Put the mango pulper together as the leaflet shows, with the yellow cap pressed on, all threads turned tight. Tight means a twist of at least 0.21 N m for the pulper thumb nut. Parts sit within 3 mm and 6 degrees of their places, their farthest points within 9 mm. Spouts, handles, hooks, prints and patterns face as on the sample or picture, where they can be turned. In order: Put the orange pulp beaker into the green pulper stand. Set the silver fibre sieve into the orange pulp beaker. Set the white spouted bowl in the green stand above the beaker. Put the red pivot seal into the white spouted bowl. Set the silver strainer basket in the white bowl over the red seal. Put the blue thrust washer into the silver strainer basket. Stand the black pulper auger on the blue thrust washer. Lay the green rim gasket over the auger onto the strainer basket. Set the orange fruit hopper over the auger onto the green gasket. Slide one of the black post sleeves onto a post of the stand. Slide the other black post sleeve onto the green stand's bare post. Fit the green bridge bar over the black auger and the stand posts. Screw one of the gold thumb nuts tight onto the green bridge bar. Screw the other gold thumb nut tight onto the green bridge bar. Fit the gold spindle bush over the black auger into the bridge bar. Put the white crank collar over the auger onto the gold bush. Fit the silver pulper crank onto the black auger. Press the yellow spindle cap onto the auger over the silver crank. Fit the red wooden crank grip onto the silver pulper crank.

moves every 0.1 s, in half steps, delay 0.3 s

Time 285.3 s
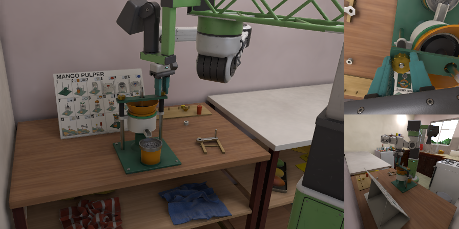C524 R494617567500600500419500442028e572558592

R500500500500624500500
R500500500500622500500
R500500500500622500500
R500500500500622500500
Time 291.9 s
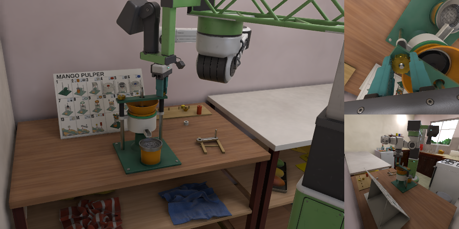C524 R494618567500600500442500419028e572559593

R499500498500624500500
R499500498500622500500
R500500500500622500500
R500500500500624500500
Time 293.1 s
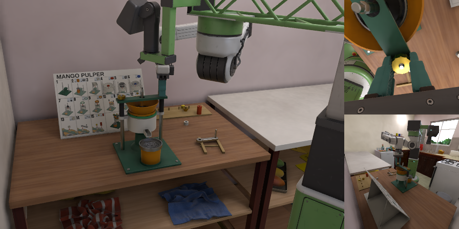C524 R494618567500600500514500599028e572546591

R500500500500622500500
R499500498500620500500
R500500500500606500500
R500500500500588500500e500498500
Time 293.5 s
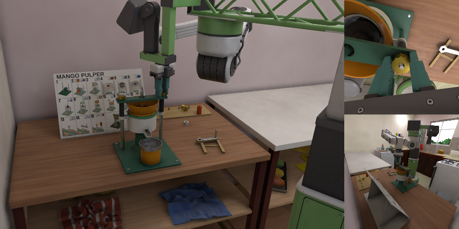C524 R494618567500600500585500552028e571541589

R500500500500578500500e505516504
R500500500500570500500
R500500500500546500500
hold
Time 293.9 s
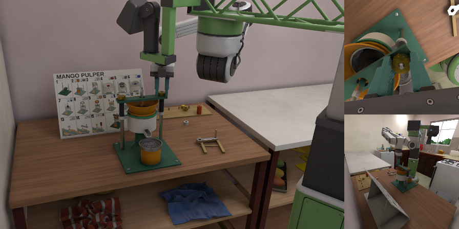C524 R494618567500600500600500491028e570538589

hold
hold
R500500500500502500510
hold
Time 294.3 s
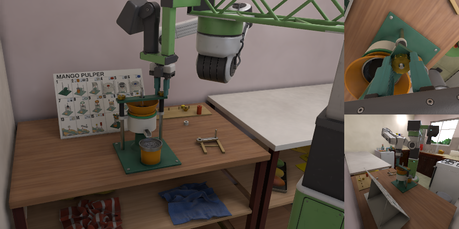C524 R494618567500600500592500460028e571539589

hold
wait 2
R500498500
R500486500
R500462500
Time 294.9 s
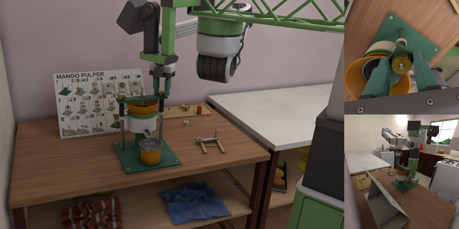C524 R494618567500600500592500460038e571539589

R491440496500488500500e503490496
R479428491500466500500e489510508
R464440483500440500500e465518519
R450466479500420500500
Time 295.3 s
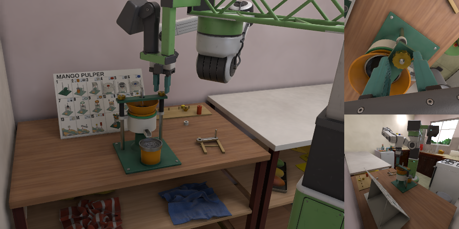C524 R494613567500600500592500460038e571537588

R441490475500408500500
R441498475500406500500
R441498475500406500503
R440500477500406500500
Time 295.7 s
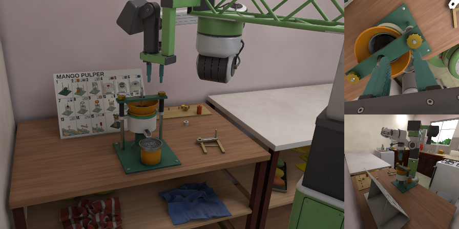C524 R485603563500600500600500505038e565539591

R440500477500404500500
R440500477500404500500
R440502477501404502500
R440506477500406500500
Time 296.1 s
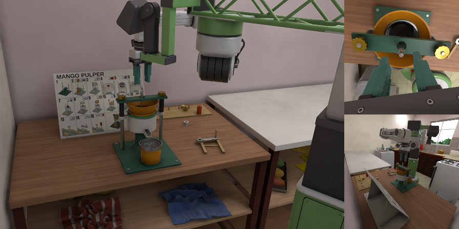C524 R473603558500600500574500567038e548544596

R444522480500412500500
R449546482500422500500
R466558487498444501500
R485556492499472503500
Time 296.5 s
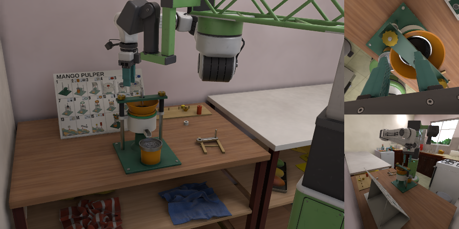C524 R460604554501600500515500599041e532548597

R496544497501492502500
R500528500
R500514500500500500460
hold
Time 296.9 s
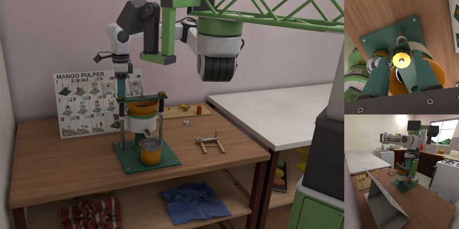C524 R454615551500600500481500598041e523557597

hold
hold
hold
hold
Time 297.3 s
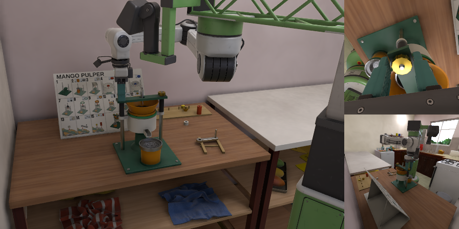C524 R454618551500600500481500598034e522559597

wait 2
R500498500500502500500
R500498500500508500500
R500498500500532500500e497504499
R500498500500558500500
R500498500500572500500
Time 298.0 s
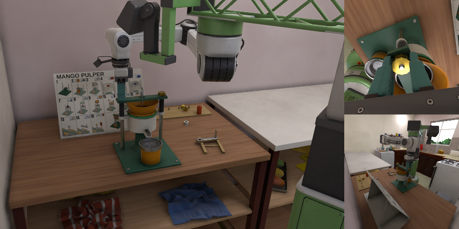C524 R454618551500600500481500598027e523559597

R502498499500574500500
R502498499500574500500
R500498500500568500500
R500498500500544500500
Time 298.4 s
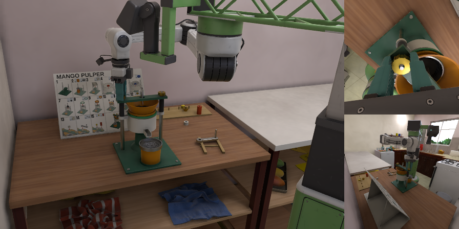C524 R454618552500600500520500598028e522559597

R500498500500520500500
hold
hold
R499498498500504500510
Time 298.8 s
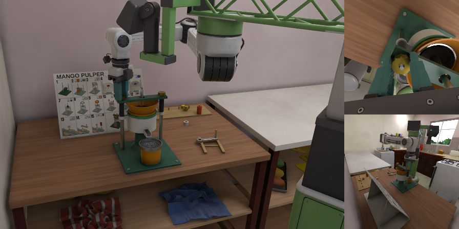C524 R454618552500600500554500584028e523557597

hold
hold
R500500500
R501496502
R501476502
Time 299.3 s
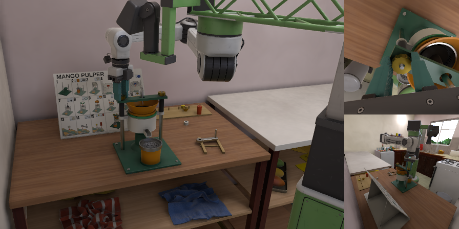C524 R454618551500600500556500583036e523557597

R505454504
R519452526
R534464555
R548492577500502500500
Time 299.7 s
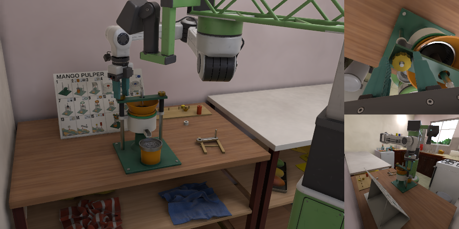C524 R454615552500600500556500583038e523556597

R555520586
R557536590500502500500
R557536590e588534499
R557536590500502500500
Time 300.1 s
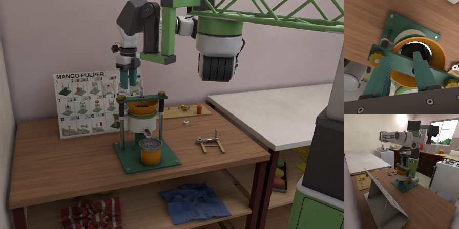C524 R462610564500600500557500582038e534552598

R557536590
R557536590502502499500
R558536591502502499503
R557534590500502500500
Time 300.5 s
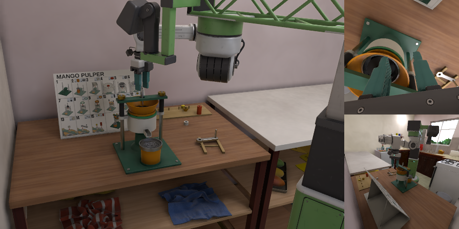C524 R474618583500600500558501581038e553559598

R557534590500502500500
R555536591
R557536590500502500500
R557536590
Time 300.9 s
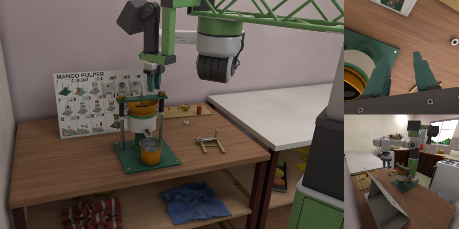C524 R486625602500600499559500581038e567564595

R557534590503502501500
R557536590
R557536590502504499500
R556534592
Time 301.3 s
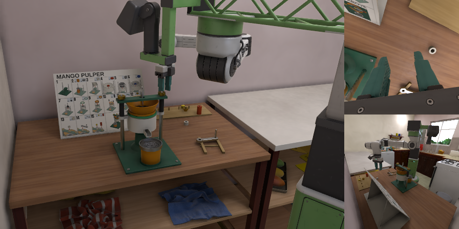C524 R498633621500600499560501580041e574568592

R555534591
R557536590500502500500
R556536588
R553542587
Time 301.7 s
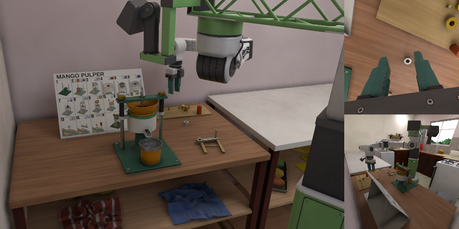C524 R510640640500600500561500579041e576572591

R548548581502502499500
R537562564
R525570543
R512566523
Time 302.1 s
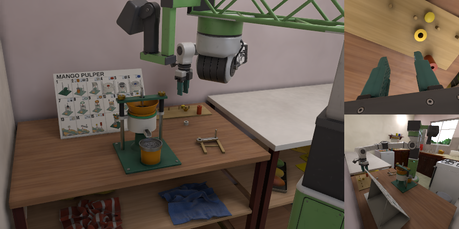C524 R521649658500600499562501578041e571577593

R503552510
R498530501
hold
hold
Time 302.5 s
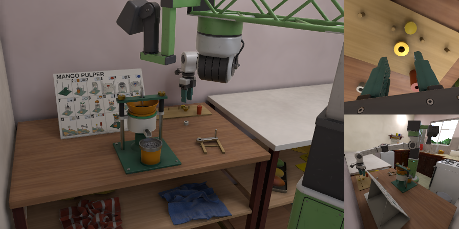C524 R526662666500600499563500578041e563585594

hold
R498514501
R498530501
R497536499
R498530501
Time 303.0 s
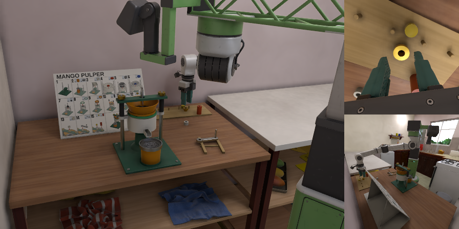C524 R526665666500600500563500578041e561587594

R500524500
R500516500
hold
hold
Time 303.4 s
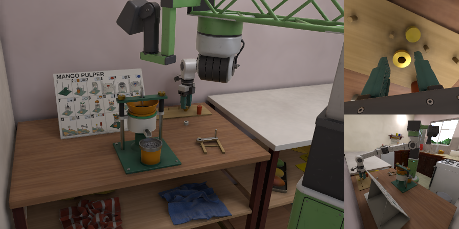C524 R526671666500600500563500578041e559590594

R500500500501500502460
hold
hold
hold
